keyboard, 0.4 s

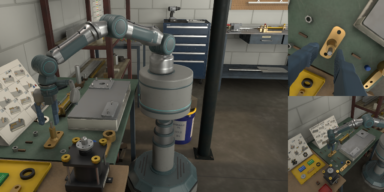R -384 522 897, 0 100 1, 98 0 18, 40. Base. Camera 1441, 0 41 91, 100 0 0

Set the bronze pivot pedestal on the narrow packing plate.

> f30
